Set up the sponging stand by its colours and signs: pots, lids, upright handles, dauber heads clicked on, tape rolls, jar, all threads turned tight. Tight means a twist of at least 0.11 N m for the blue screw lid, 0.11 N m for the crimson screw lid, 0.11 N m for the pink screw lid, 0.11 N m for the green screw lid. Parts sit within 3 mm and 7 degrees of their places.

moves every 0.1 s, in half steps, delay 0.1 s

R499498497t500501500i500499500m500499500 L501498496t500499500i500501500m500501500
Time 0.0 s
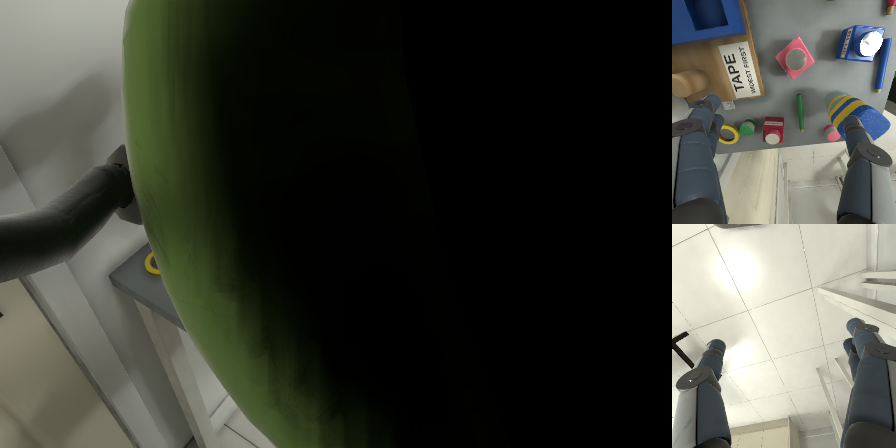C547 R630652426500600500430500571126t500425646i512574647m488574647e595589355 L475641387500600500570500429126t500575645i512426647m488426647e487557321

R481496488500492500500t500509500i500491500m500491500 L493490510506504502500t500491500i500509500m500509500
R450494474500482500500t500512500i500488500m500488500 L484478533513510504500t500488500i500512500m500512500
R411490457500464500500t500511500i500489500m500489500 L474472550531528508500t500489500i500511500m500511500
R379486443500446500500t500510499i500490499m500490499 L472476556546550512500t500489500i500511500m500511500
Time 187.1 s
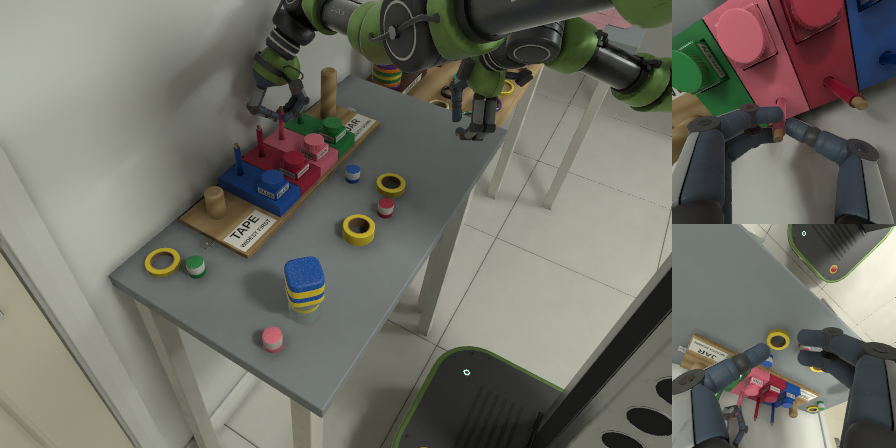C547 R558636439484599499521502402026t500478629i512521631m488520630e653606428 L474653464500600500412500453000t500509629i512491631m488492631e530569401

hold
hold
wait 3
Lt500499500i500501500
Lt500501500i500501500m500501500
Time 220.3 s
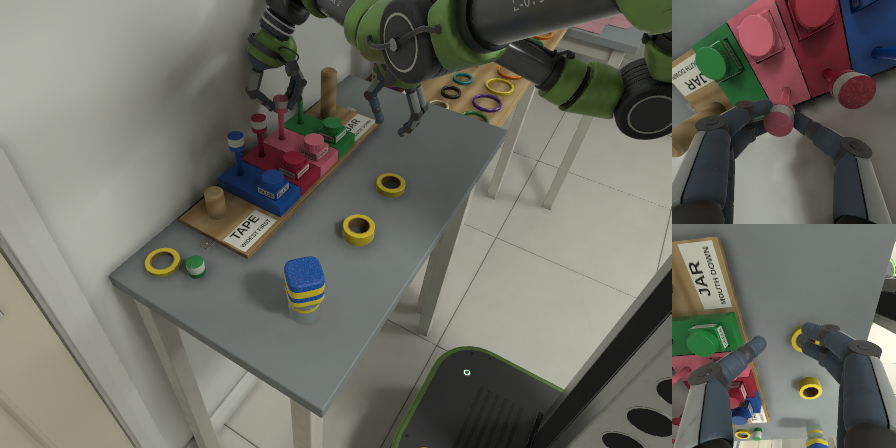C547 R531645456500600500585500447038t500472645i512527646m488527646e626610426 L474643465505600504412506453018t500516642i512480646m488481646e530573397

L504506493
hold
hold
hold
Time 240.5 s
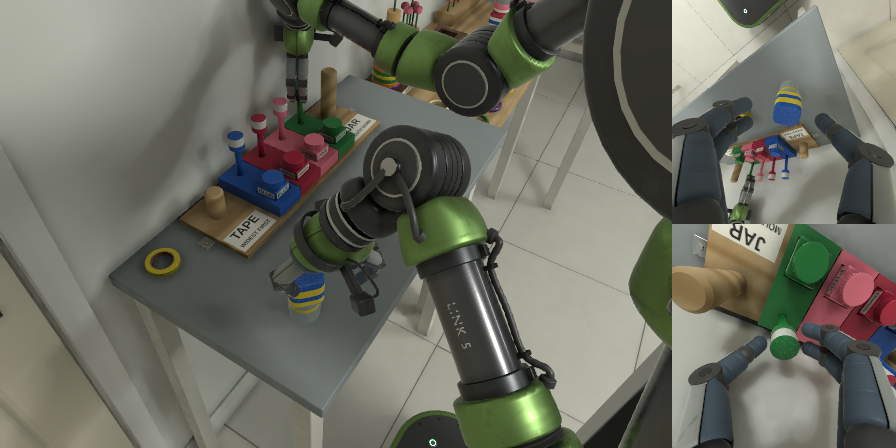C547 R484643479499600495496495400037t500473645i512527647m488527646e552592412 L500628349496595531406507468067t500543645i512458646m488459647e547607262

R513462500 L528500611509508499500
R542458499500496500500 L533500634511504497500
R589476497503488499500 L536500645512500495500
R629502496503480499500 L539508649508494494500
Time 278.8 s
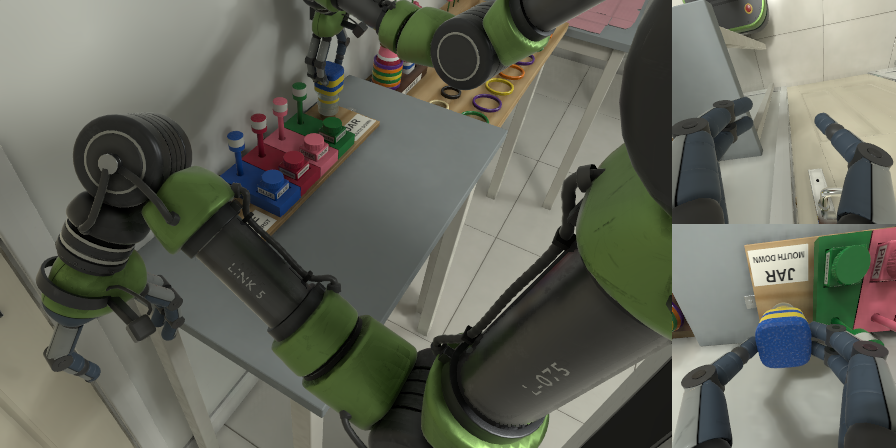C547 R499642496500600500447500415049t500467645i512533647m488533647e552587421 L446626321500600500427500432067t500543646i512459647m488459647e525609292

hold
Rt500512498i500489498m500490498
Rt500504500i500496500m500496500
Rt500499500i500501500m500501500
Rt500498500i500502500m500502500
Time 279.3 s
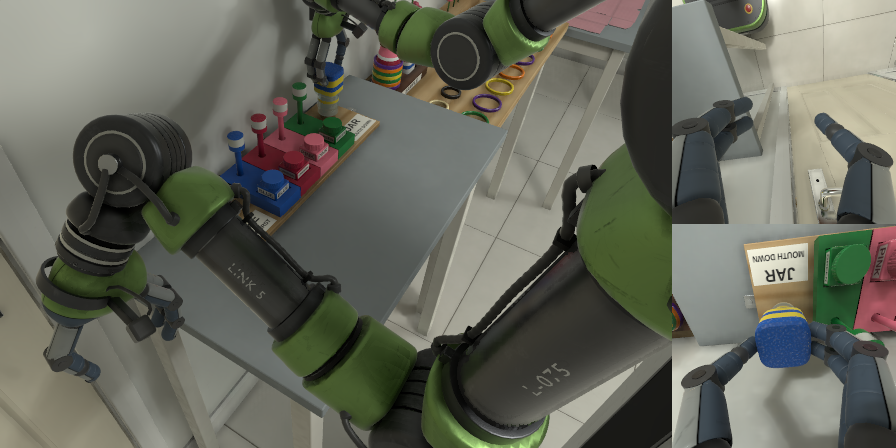C547 R499642496500600500447500415054t500464645i512535647m488535647e552587421 L446626320500600500427500432067t500543646i512459647m488459647e525609292

Rt500497500i500503500m500503500
Rt500496500i500504500m500504500
Rt500490500i500510500m500510500
hold
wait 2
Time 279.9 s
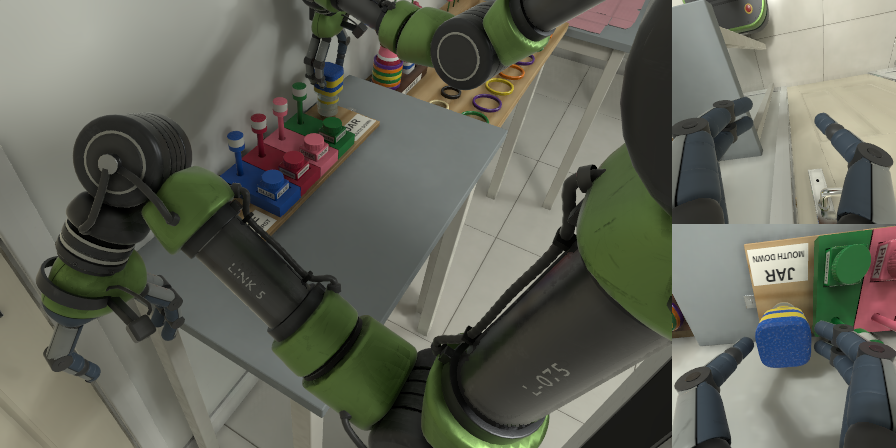C547 R499642496500600500447500415071t500455645i512543647m488543647e552587421 L446626320500600500427500432067t500543646i512459647m488459647e525609292

hold
hold
R503494497
R511470493
R526444483
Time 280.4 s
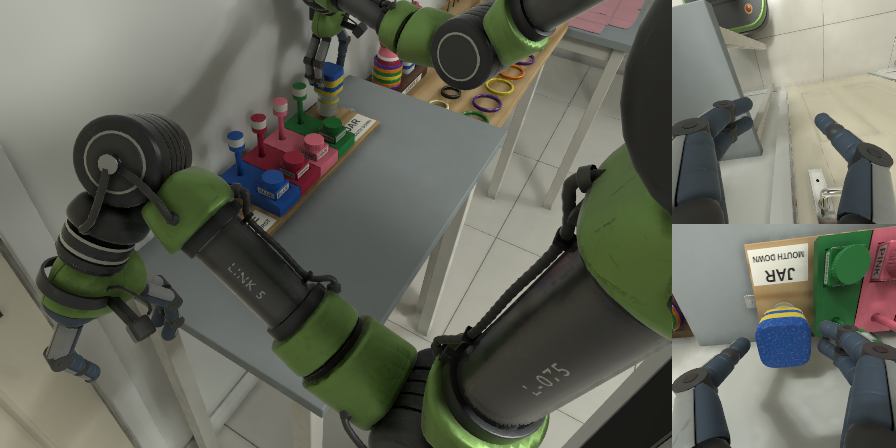C547 R499641496500600500447500415074t500454645i512545647m488545647e552588421 L446626320500600500427500432067t500543646i512459647m488459647e525609292

R560428462
R592430441
R602440436
R589454442
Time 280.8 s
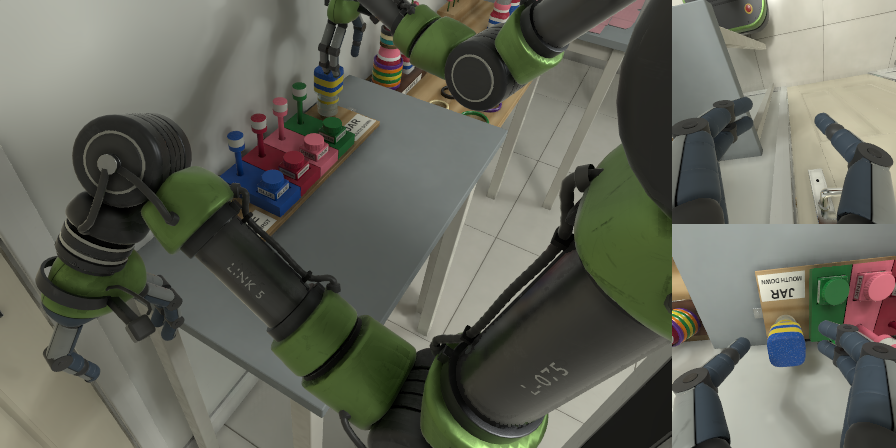C547 R513629487499600500447500415074t500454645i512545647m488545647e561596414 L446626320500600500427500432067t500543646i512459647m488459647e525609292

R560472462
R531486480
hold
R503498497
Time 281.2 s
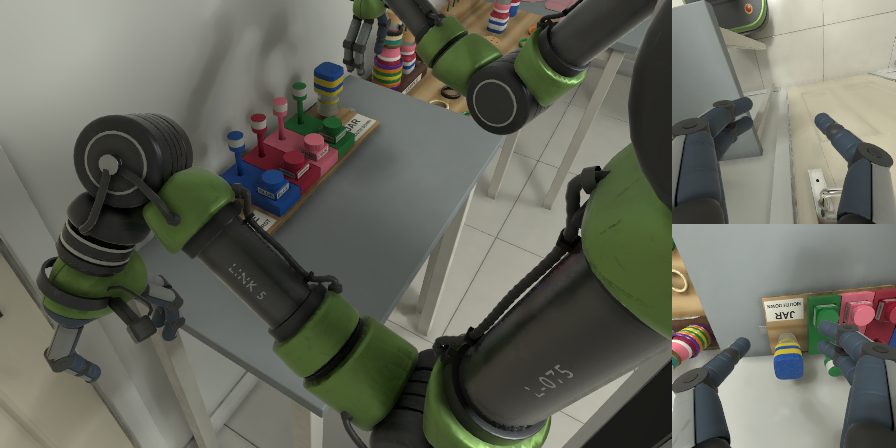C547 R518627484500600500447500415074t500454645i512545647m488545647e565599410 L446626320500600500427500432067t500543646i512459647m488459647e525609292

hold
hold
hold
hold
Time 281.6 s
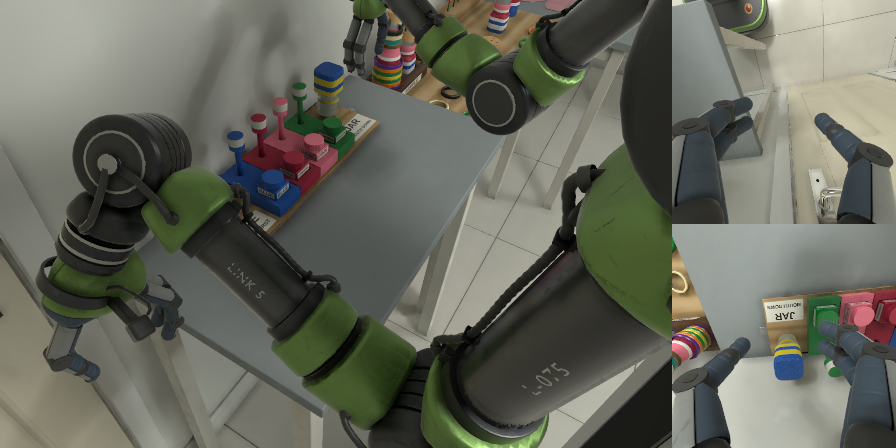C547 R518627484500600500447500415074t500454645i512545647m488545647e566599410 L446626320500600500427500432067t500543646i512459647m488459647e525609292

R503498499
hold
hold
hold
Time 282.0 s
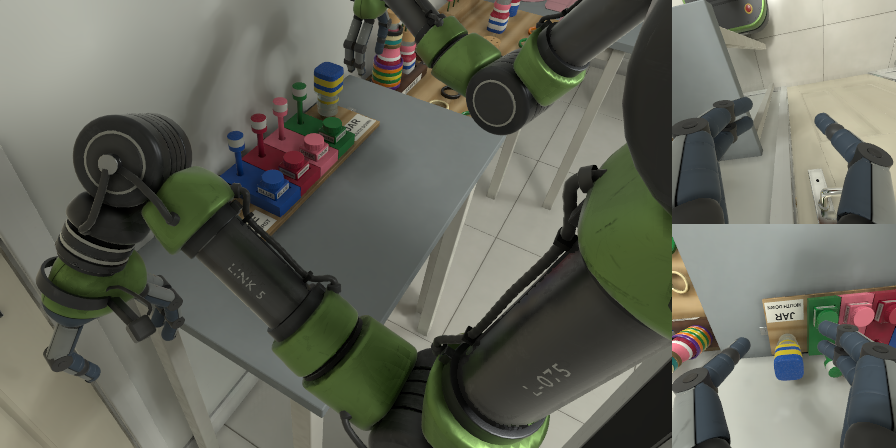C547 R518627484500600500447500415074t500454645i512545647m488545647e566599410 L446626320500600500427500432067t500543646i512459647m488459647e525609292

hold
hold
hold
hold
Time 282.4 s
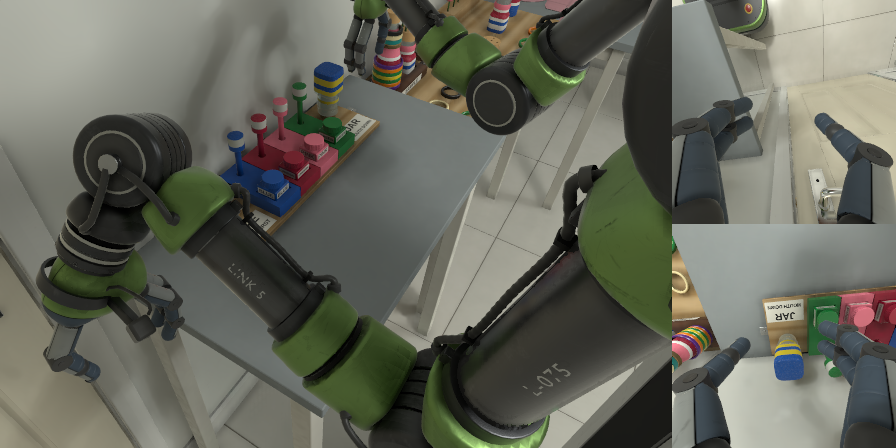C547 R518627484500600500447500415074t500454645i512545647m488545647e566599410 L446626320500600500427500432067t500543646i512459647m488459647e525609292

done
